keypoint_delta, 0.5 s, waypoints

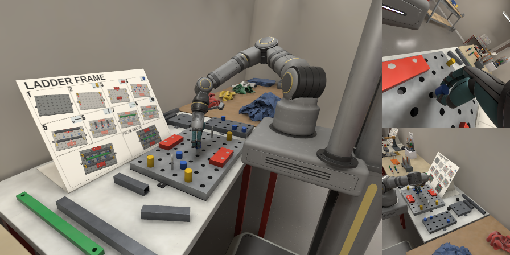R 34 336 684, 0 100 0, -28 0 -96, 17, tips 12 25 104, 20 55 105, 5 54 104. Base. Camera 388, 1 37 93, 100 -3 0

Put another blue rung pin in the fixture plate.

R501505499494500484503500513t501513496i499492498m500494498 B500500500
